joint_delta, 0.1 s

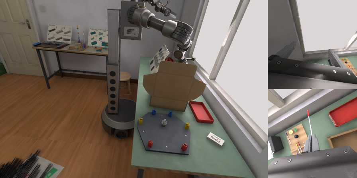R joints 80 49 -109 114 -55 -47 -16, 535 -333 940, 52 -10 -85, -29 -95 -7, 3. L joints -10 113 24 144 -35 -34 -54, 507 349 1338, 93 -17 -34, -25 -95 -21, 110. Torso joints 853. Base. Camera 67 -1347 1395, 3 85 -52, 100 1 7

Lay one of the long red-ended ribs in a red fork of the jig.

R560565519546437530575497 L500501500501499499501500
